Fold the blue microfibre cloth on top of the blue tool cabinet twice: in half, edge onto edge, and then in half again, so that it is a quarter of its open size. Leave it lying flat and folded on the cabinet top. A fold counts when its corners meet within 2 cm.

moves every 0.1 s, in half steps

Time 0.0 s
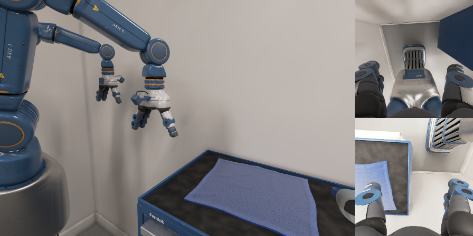C512 R482537387500600500418500557114t500428616i515570617m485570617e418454354 L415526477500600500582500443115t500572616i515429617m485429617e346458445

hold
R506500502t500505500i500494500m500494500 L500498494498498498500
R518502504t500511500i500488500m500488500 L502494488496494494500
R528504506500498500500t500511500 L502492482496490490500
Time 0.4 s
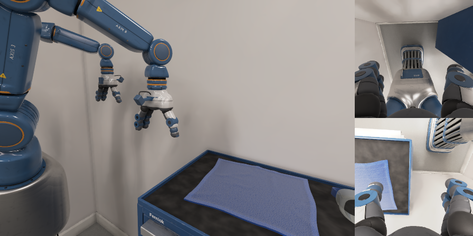C512 R485537387500600500418500557105t500435617i515563618m485563618e419455355 L415525475503600498584496445115t500572616i515429617m485429617e345457445

R532504506t500510499i500490499m500490499 L502492480494488490500
R536504508502498502500t500510499i500490499m500490499 L502490476492486488500
R540506510502498502500t500511500i500489500m500489500 L504488474494486488500
R544508510t500511500i500488500m500488500 L504486472494486486500
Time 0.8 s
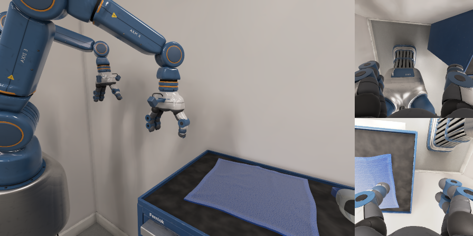C512 R493538390499600501417499556082t500447616i515551617m485551617e426458359 L416523470512599494588486455115t500572616i515429617m485429617e340455444

R548508510500498500500t500512500i500488500m500488500 L504488470492486486500
R550510510t500511500i500488500m500488500 L504486468492486486500
R552512512502496500500t500512500i500488500m500488500 L504486466492484486500
R552514512502496502500t500512500i500488500m500488500 L504486464490484484500
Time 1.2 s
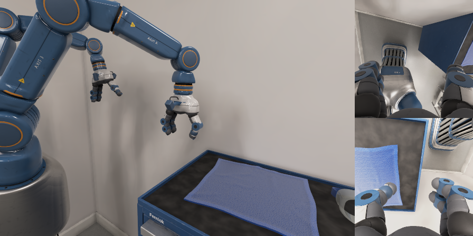C512 R505541392498600501416497554057t500459616i515539618m485539618e436463364 L417520463524597491591474466115t500572616i515429617m485429617e333453442

R554516512t500512500i500488500m500488500 L506484466490484484500
R554520512500498500500t500512500i500488500m500488500 L506484466492484486500
R552522512t500506498i500496499m500496499 L504486464492484486500
R550524510502498500500t500503500i500498500m500498500 L504486464492484484500
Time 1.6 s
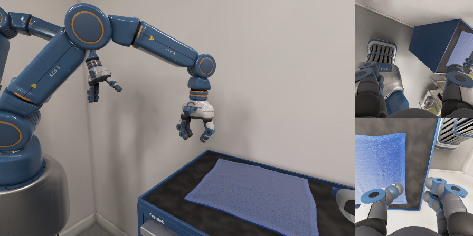C512 R515545395497600501415497553036t500470616i515529618m485529618e446471370 L418518456535593488590463478115t500572616i515429617m485429617e327451440

R546528510502498500500t500503499i500498499m500498499 L504484466492484486500
R542532510500496500500t500508498i500493498m500493498 L504486466492486486500
R538534510t500502500i500497500m500497500 L504486468492486486500
R532536508502498500500t500504499i500497499m500497499 L504486470492486488500
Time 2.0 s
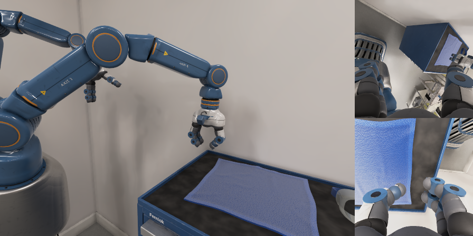C512 R526553397496600502414496551028t500474615i515525617m485525617e454481374 L419514448548587488587451493115t500572616i515429617m485429617e320450438

R526536506t500508497i500494498m500494498 L504488470494488488500
R520536504500498500500t500501500i500499500m500499500 L502490472494490490500
R514536502t500497501i500501501m500501501 L502490476494490490500
R508532502 L502490480496492494500
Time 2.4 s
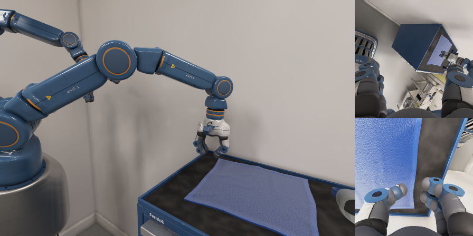C512 R530561398495600502414495550025t500476615i515524616m485524616e459488376 L420512442556582488583444502115t500572616i515429617m485429617e316450437

R502528500502500500500 L502492482
R500520500t500498501 L502494486
hold
hold
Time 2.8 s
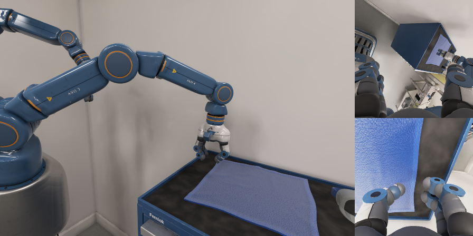C512 R530564398495600503413494550029t500473616i515525617m485525617e461490376 L421511440556582489583444503115t500572616i515429617m485429617e315450436

hold
R502502498
R506520496
R510540494
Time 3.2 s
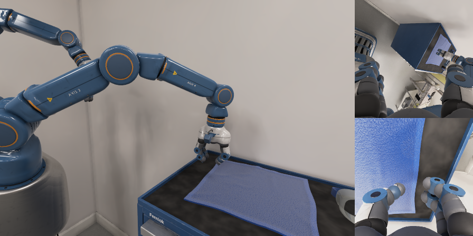C512 R531567398495600503414494550029t500473616i515525617m485525617e461491376 L421511440556582488583444503115t500572616i515429617m485429617e315450436

R512554494
R510558494
R506554496
R504544498
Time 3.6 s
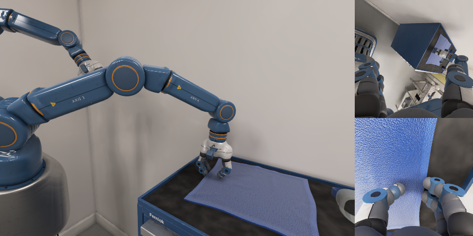C512 R533580397495600503414494550029t500473616i515525617m485525617e465498377 L421511440556582488583444503115t500572616i515429617m485429617e315450436

R502530500
R498522500
R498522502
R496522502500498504500
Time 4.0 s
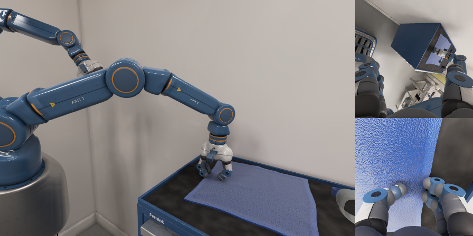C512 R534580396497600503414496550027t500475614i515525617m485525617e465500377 L420511440556582488583444503115t500572616i515429617m485429617e315450436

Rt500497502
Rt500496503
R494520502t500495503i500501501m500501501
R482514500500502504500
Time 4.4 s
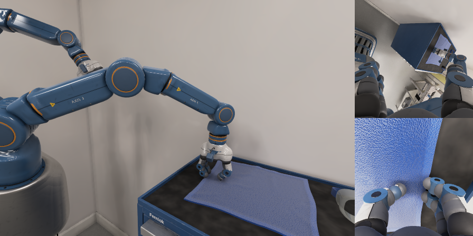C512 R533580397498600503413497550028t500475615i515525617m485525617e465499377 L420511440556582488583444503115t500572616i515429617m485429617e315450436

R468508496500506506500t500495503
R454508490500508506500t500496502
R446510488502508504500i500501500
R442510488502508504500
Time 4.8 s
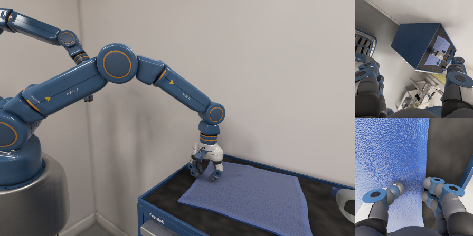C512 R524580395497600503416496554032t500471617i515526618m485526618e461490375 L420511440556582488583444503115t500572616i515429617m485429617e316450436

R444510488500510504500
R450512490500508504500t500499501i500499500
R460512492500506506500t500500501
R474510494
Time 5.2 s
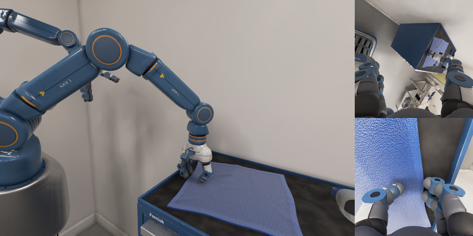C512 R516580393498600503419496558032t500471617i515526618m485526618e456483373 L420511440556582488583444503115t500572616i515429617m485429617e316450436

Rt500501500m500500499
R494512498502502504500
Rt500501500
Rt500501500
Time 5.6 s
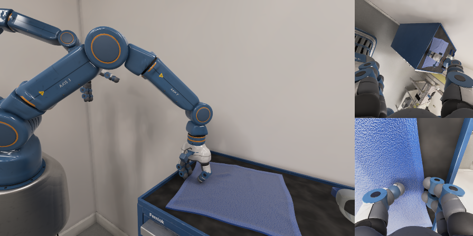C512 R515580393497600503420496559030t500472616i515525618m485526617e456482372 L420511440556582488583444503115t500572616i515429617m485429617e315450436

hold
R494510500500498504500t500501500
R494510498500488504500
R492508496502476506500
R492508494502470504500
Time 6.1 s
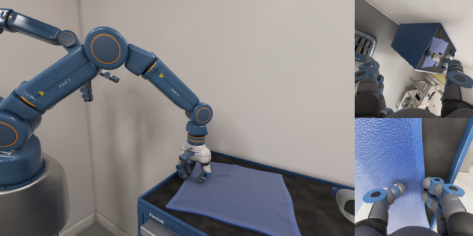C512 R515580392496600503414495552030t500473616i515525618m485526617e456482371 L420511440556582488583444503115t500572616i515429617m485429617e315450436

R494508494500470502500
R494508496498476500500
R494508498498484498500
hold
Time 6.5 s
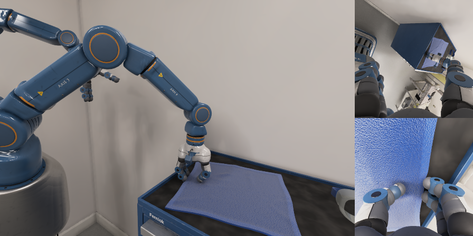C512 R514580392498600501407498536029t500473616i515525618m485526617e455481371 L421511440556582488583444503115t500572616i515429617m485429617e315450436

hold
hold
R500508498t500501500i500499500
R502508498502500504500t500506498i500495498m500496499
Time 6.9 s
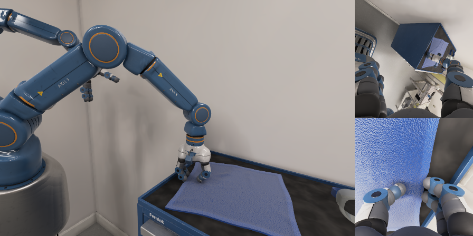C512 R514580391498600501406498535028t500474616i515525618m485526617e455482371 L420511440556582488583444503115t500572616i515429617m485429617e315450436

R504508496t500511495i500490496m500491497
R506508496t500516491i500486493m500487494
R506506498500500504500t500513493i500488494m500488495
R504502498i500491496
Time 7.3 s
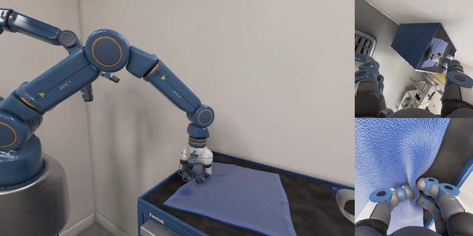C512 R516581391496600501407496535003t500488609i515513612m485515613e457484370 L421511440556582488583444503115t500572616i515429617m485429617e315450436

R506500498t500504498
R506500496t500503499i500496499m500497499
R506500496502500502500i500496499
R508500498t500504499m500497499
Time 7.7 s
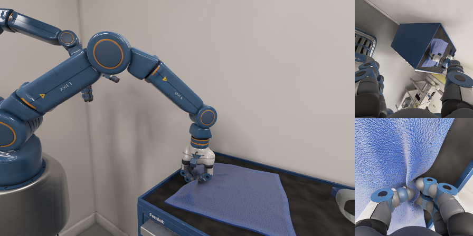C512 R517581390495600502407495535000t500489609i516511613m485513612e458485370 L421511440556582488583444503115t500572616i515429617m485429617e315450436

R504500498i500496498
R502498498500500502500i500495498m500497499
R504490498504500508500t500504498m500496499
R510484496508500518500
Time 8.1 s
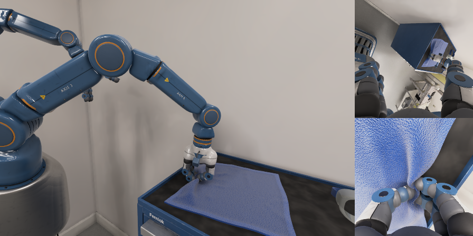C512 R518580390490599504407490535000t500490610i516511613m485512613e459486370 L421511440556582488583444503115t500572616i515429617m485429617e315450436

R520474492510500526500t500505498i499494497
R526466492512500530500m500495498
R528468490510500528500
R530474490508500524500t500506497i500493496
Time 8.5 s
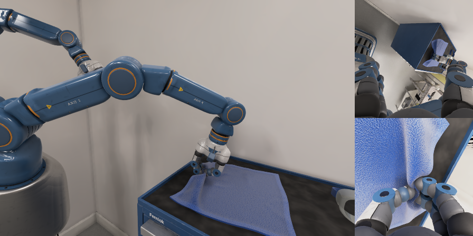C512 R524573388470595511411468534000t500490610i516511614m485512614e466500369 L421511440556582488583444503115t500572616i515429617m485429617e315450436

R524480490508500520500m500494497
R512488494
R502496498t500506496i499492495m500493496
hold
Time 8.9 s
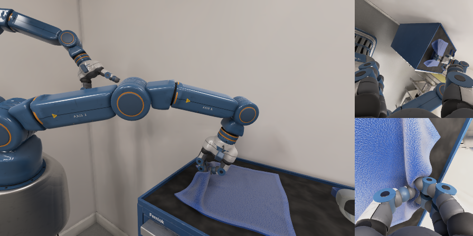C512 R527571387464592514414461532000t500491611i516511614m485512614e470513371 L421511440556582488583444503115t500572616i515429617m485429617e315450436

R498500500500500500500
hold
hold
hold
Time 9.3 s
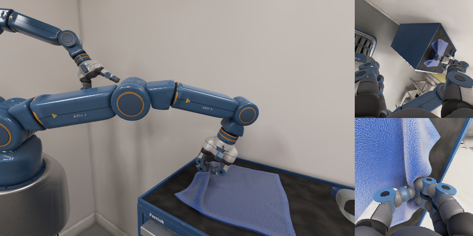C512 R527571387464592514414461532000t500491611i516511614m485512614e470513371 L421511440556582488583444503115t500572616i515429617m485429617e315450436

R516494494496500492500
R532488490494500482500
R534490488492500480500
R532492488492500482500
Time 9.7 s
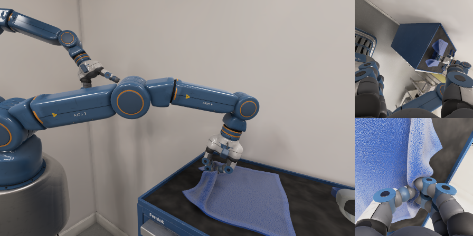C512 R533570385475596509410473534000t500491611i516511614m485512614e470512371 L421511440556582488583444503115t500572616i515429617m485429617e315450436

R532494488492500482500
R532496488492500480500
R532498488494500480500
R532498488494500482500
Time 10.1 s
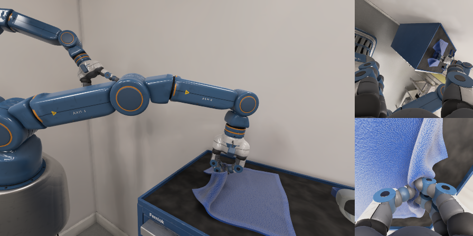C512 R540569382489599505407488535000t500490611i516511614m485512614e469510372 L421511440556582488583444503115t500572616i515429617m485429617e315450436

R534498488492500482500
R534500488492500482500
R538500486492500480500
R540500486492500478500
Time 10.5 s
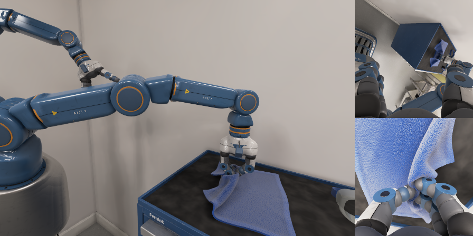C512 R548569380503600498406503535000t500490611i516511614m485511614e469511372 L421511440556582488583444503115t500572616i515429617m485429617e315450436

R526500490496500486500
hold
hold
hold
hold
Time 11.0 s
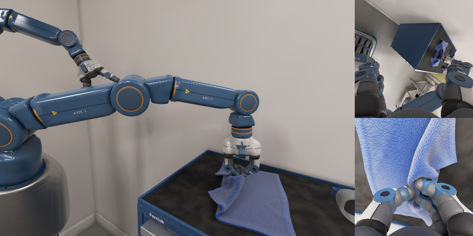C512 R550569379507600497407508535000t500490611i516511614m485511614e469511372 L421511440556582488583444503115t500572616i515429617m485429617e315450436

R500498500
hold
hold
R502500500498500498500
R512502496496500492500
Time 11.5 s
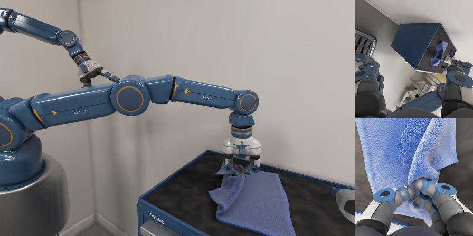C512 R551569379509600496407509535000t500490611i516511614m485511614e469511373 L421511440556582488583444503115t500572616i515429617m485429617e315450436

R524506490496500486500
R534512486494500482500
R538518484492500482500
R534520488494500484500
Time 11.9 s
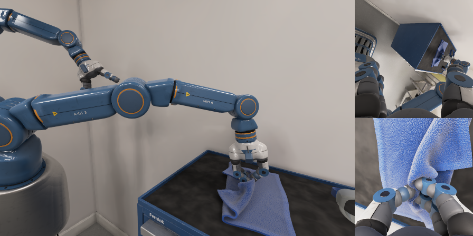C512 R558572376521597492409522534000t500490611i516511614m485511614e470513373 L421511440556582488583444503115t500572616i515429617m485429617e315450436

R524520490496500488500t500507495
R514510494496500492500
hold
hold
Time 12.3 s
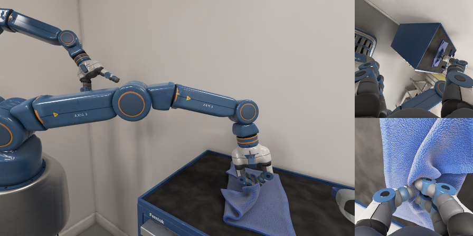C512 R561574375525596490410527534000t500490611i516511614m485511614e470515373 L421511440556582488583444503115t500572616i515429617m485429617e315450436

hold
hold
R506506498498500492500
R512516494496500488500
R510520496496500490500
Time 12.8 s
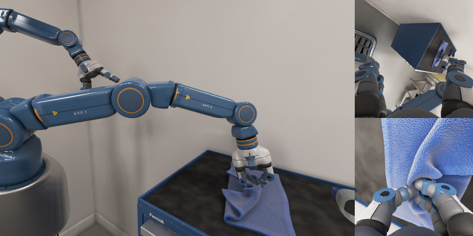C512 R562576375530595488411532533000t500490611i516511614m485511614e470512373 L421511440556582488583444503115t500572616i515429617m485429617e315450436

R506522498498500492500
R502516498
R498506500
R488502506
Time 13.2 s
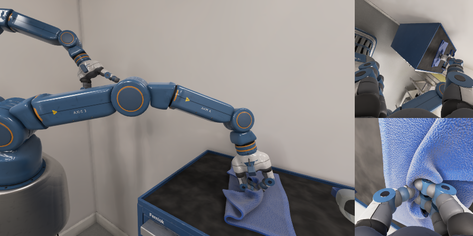C512 R563579374533594488413535533000t500490611i516510614m485511613e469512373 L421511440556582488583444503115t500572616i515429617m485429617e315450436

R474504512
R458502520
R448500524
R442500526
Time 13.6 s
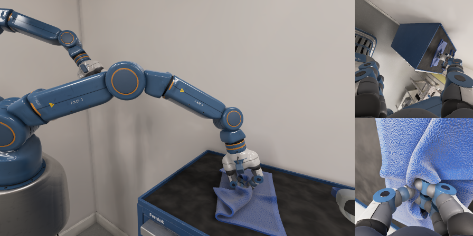C512 R554579378533593488413536533000t500490611i516510614m485511613e465500374 L421511440556582488583444503115t500572616i515429617m485429617e316450436

R440502526
R442502526e472450522
R446502524
R456502522
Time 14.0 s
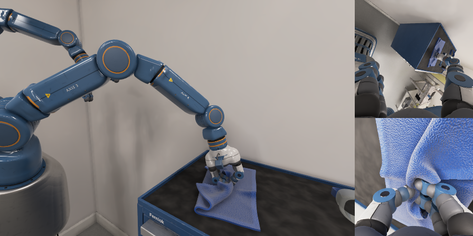C512 R542580384533593488413536533000t500490611i516510614m485511613e459488378 L421511440556582488583444503115t500572616i515429617m485429617e316450436

R468502516
R482502508
hold
hold
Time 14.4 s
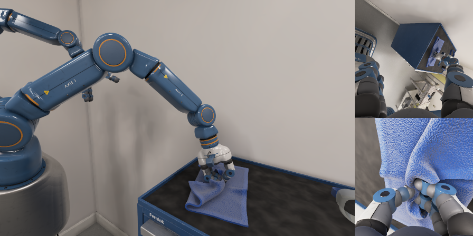C512 R537580386533594488413535533000t500490611i516510614m485511613e457485379 L421511440556582488583444503115t500572616i515429617m485429617e316450436

hold
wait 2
R506502496
R510502496
R512502494
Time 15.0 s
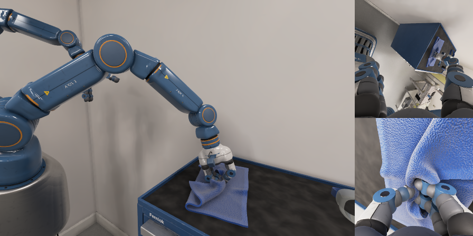C512 R538580386533594488412535533000t500490611i516510614m485511613e457485379 L421511440556582488583444503115t500572616i515429617m485429617e315450436

R512500494
R508492496
R506486498
R504488498
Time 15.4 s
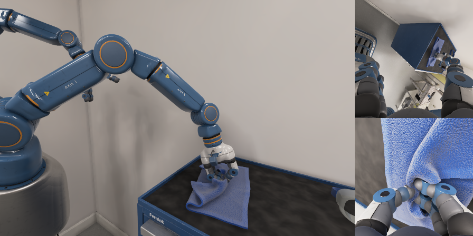C512 R539578385533594488412535533000t500490611i516510614m485511613e458486379 L421511440556582488583444503115t500572616i515429617m485429617e315450436

hold
hold
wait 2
R498498500t500504498i500495498m500497499
R496498502t500503499i500496499m500498500
